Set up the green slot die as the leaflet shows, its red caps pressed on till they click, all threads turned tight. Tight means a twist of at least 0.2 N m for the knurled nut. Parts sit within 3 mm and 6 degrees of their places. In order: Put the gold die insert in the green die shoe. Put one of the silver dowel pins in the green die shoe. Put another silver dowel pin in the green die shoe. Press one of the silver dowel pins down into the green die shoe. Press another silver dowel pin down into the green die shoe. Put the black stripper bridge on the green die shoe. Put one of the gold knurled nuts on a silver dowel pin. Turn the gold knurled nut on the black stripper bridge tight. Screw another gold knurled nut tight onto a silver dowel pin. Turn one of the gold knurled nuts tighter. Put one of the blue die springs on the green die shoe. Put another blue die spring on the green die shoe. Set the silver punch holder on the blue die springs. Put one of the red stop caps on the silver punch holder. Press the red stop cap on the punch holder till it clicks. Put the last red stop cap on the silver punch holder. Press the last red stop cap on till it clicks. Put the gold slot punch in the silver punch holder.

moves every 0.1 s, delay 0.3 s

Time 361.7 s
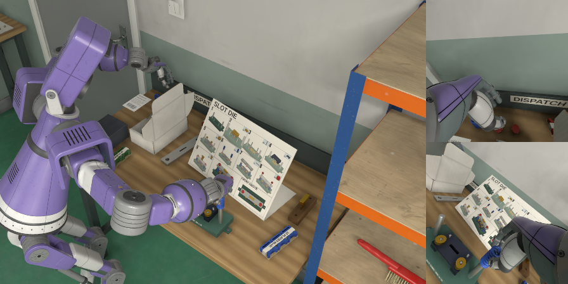C542 R497813520508598517539482590021t515527624i525561626m506564625r490544556e439739442 L441810685541590484479492402029t515475625i524431625m506431625r490460566e340765663

R500519500e503520499
R500520500499500500500
R500521500
R500520500
R500518500
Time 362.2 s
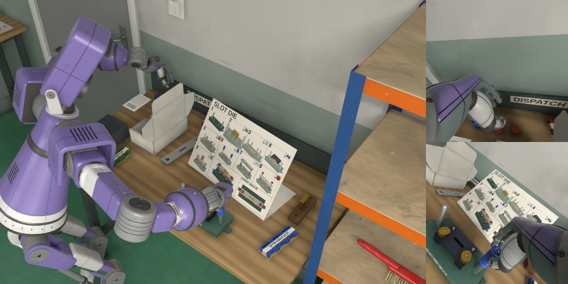C542 R497824520508598516539482590021t515527624i525561626m506564625r490544556e441746442 L441810685541590484479492402029t515475625i524431625m506431625r490460566e340765663

R500515500
R500510500
hold
hold
hold
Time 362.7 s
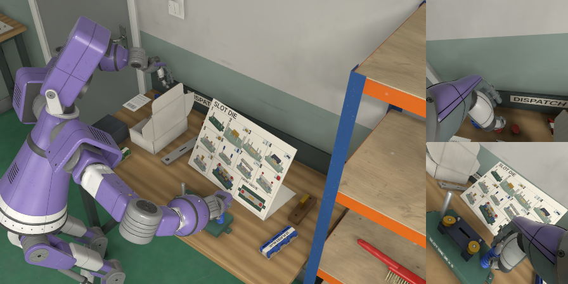C542 R497834520508598516539483590021t515527624i525561626m506564625r490544556e444750444 L441810685541590484479492402029t515475625i524431625m506431625r490460566e340765663

R500501500t502507499i499495499m500499500 L496505504501498503500t500505500i500495500m500495500
Rt500499500i500499500m500499500 L492511508502495507500t500510500i500491500m500490500
Ri500501500m500501500 L488516513502493511500
R500500500t500499500i500502500m500502500 L485520517503492513500i500495500
Rt500498500i500502500m500503500 L484522518504490515500
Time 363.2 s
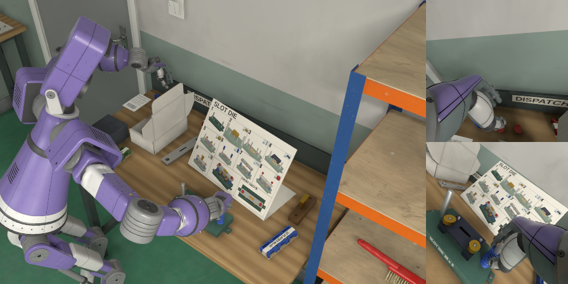C542 R497834520508598516539482590021t515527625i525562626m506564625r490544556e444750445 L439812687539591486482492402034t515477625i524429625m506429625r490460566e340765663

R500497500t500497500i500503500m500503500 L483524518504490516500
R500489500t500494500i500509500m500507500r500498504 L484523519503490515500
R500480500t500497500i499508500r500497506 L484523518503490514500
R500471502m500504500r500497506e479529485 L488517513503493511500
R502466503r500499506e480536487 L492511508502496508500
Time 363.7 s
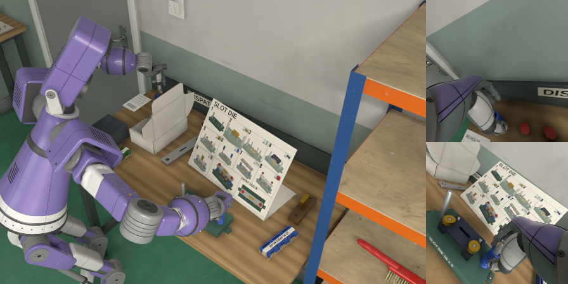C542 R497833520508598516539483590028t515523625i525565626m506567625r490544556e444750444 L430824696515599496500495400048t515485625i524422625m506422625r490460566e347767662

R507473506501499501500t500501500 L495506505502497505500
R512488510503498502500r500500503e522458515 Le503502499
R518496513504498501500r500500502e527460521
R518501515504497501500e524480523 Le500497501
R510495515507497499500e512497511
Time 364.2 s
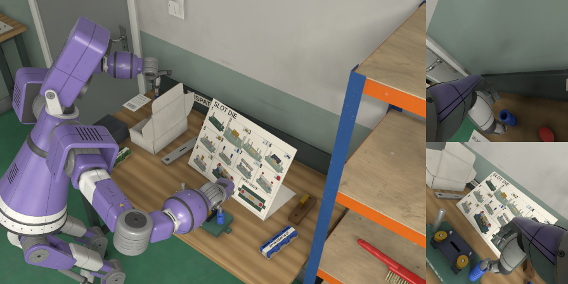C542 R499818522507598517538481591036t515521625i524572626m506572625r490540565e439756440 L424831702500600500511500401048t515485625i524422625m506421625r490460566e354770661

R498489514511498496500
R484482504512499494500 L499500500
R474477492511500493500e455548465
R471478483511501492500e444561468
R478486472511502493500e442560479
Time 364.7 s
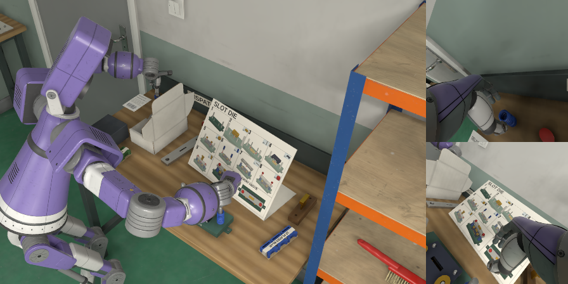C542 R503815530508595530533469589036t515521625i524572626m506572625r490540566e447747447 L425831702500600500511500401048t515485625i524422625m506421625r490460566e354770661

R486498470510502494500
R492509481509501495500
R497514493506500497500
R500510499
hold
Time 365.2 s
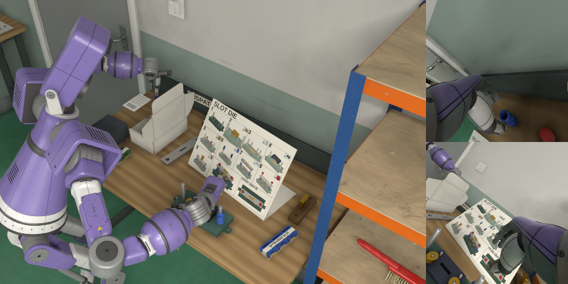C542 R492808519522585548530448580036t515521625i524572626m506572625r490540566e419776434 L424831702500600500511500401048t515485625i524422625m506421625r490460566e354770661

hold
hold
L500505498t500493500i500505500m500504500
L499510497m500505500
L499515498t500493500i500505500m500505500
L500517499t500495500i500505500m500505500
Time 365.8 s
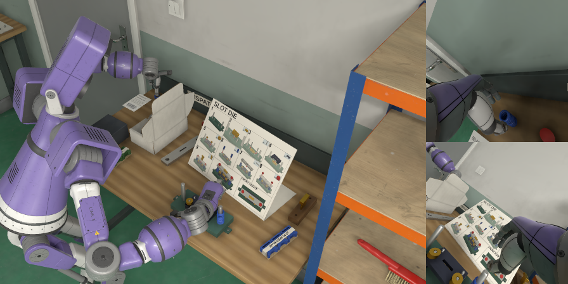C542 R492811519523583551529444578036t515521625i524572626m506572625r490540566e415782435 L424831702500600500511500401048t515485625i524422625m506421625r490460566e354770661

L500515499t500495500i500505500m500505500
L500512500t500496500i500505500m500505500
L500506500t500495500i500506500m500505500
Lt500495500i500506500m500505500
Lt500495500i500506500m500505500
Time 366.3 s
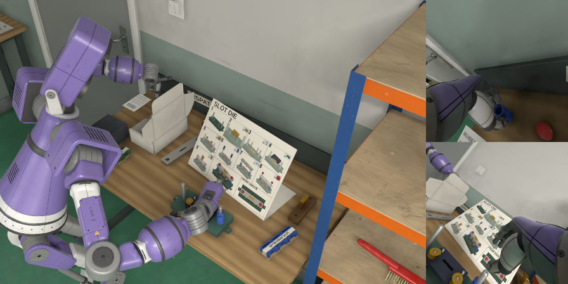C542 R492811519523583551529444578036t515521625i524572626m506572625r490540566e415782435 L424838701500600500511500401031t515476625i524430626m506429625r490460566e355773660

Lt500498500i500501500m500501500
Lt501493498i499503499m500502499r500500499
Lt501488496i499505498m500504498r500500497
Lt501486496i499507498m500506498
Lm500506498r500500497
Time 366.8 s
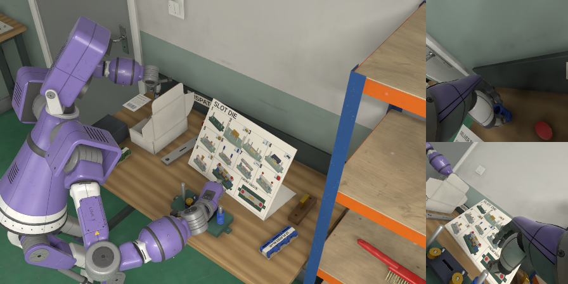C542 R492811519523583551529444578036t515521625i524572626m506572625r490540566e415782435 L424840701500600500511500401022t515472625i524436626m506434626r490460566e355773660

Li499508498m500507498r500500497
hold
L500498500r500500497
L500489500500501500500
L500476500500502500500r500499497
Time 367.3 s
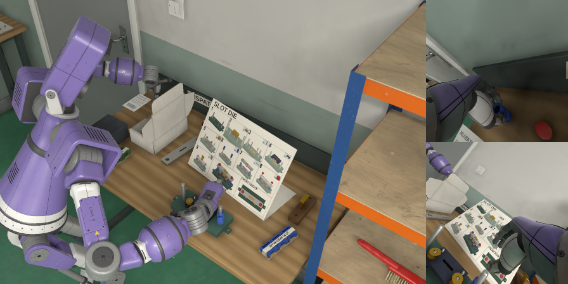C542 R492811519523583551529444578036t515521625i524572626m506572625r490540566e415782435 L424840701500600500511500401020t515470624i524436626m506434625r490460562e355773660

L500462500500506500500
L500452500500509500500e487478507
L500448500499510500500t502487496r500499498
L500447500499510500500
L501445499500511500500
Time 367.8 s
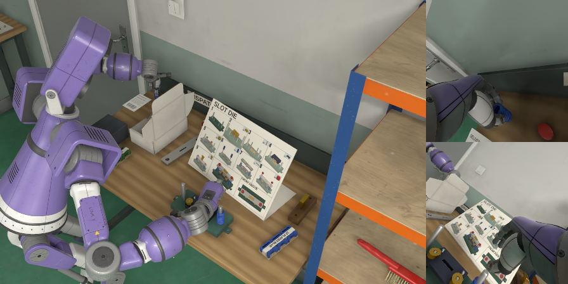C542 R492811519523583551529444578036t515521625i524572626m506572625r490540566e415782435 L424830701500600500507500400020t515470624i524436626m507435626r490459558e352770661

L501447496500511500500
L503449489500511500500e493482501
L505452481500512500500e497482501
L508457470500513500500e500485501
L509466462500512500500e504489500
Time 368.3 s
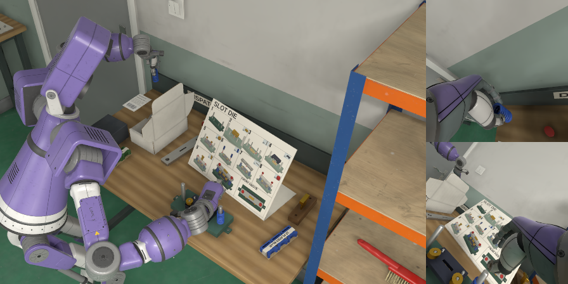C542 R492811519523583551529444578036t515521625i524572626m506572625r490540566e415782435 L424801700500600500487500401020t515470624i524436626m507435626r490458556e346759664

L511472456500511500500e508491499
L512478453500511500500e511492499
L513482450499511501500e515493499
L513481450499510500500e519492498
L513481451500510500500e521491497
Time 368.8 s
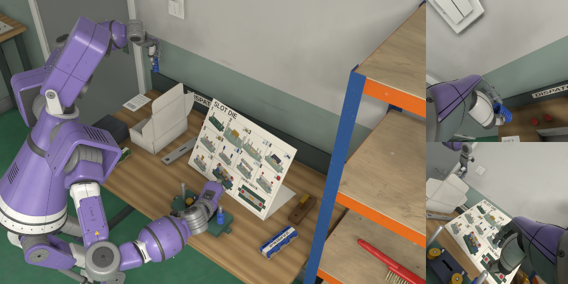C542 R492811519523583551529444578036t515521625i524572626m506572625r490540566e415782435 L429779683501600501465501406020t515470624i524436626m507435626r490458556e346751664

L512482450500511500500e523492496
L512482451499511500500e523490495
L513483450499511500500e522479493
L513487450500511500500e521473491
L513490449500511500500e522472489
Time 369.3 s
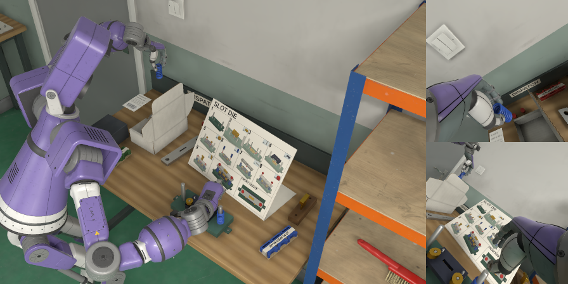C542 R492811519523583551529444578036t515521625i524572626m506572625r490540566e415782435 L435769656500600501446501416020t515470624i524436626m507435626r490458556e357747663

Re501499500 L513494449499511500500e523476487
L513498449499512500500e527484485
L513503447500514500500e529494486
L513506449500514500500e528497486
L512511450500514500500e529500484
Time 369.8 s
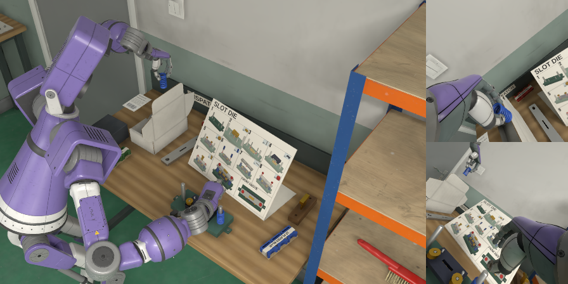C542 R492811519523583551529444578036t515521625i524572626m506572625r490540566e415782435 L443763628501600501430501429020t515470624i524436626m507435626r490458556e369734657

L512514450499514500500e530501481
L513517451499514500500
L513518452500514500500
L512520451500514500500
L512519451499514499500
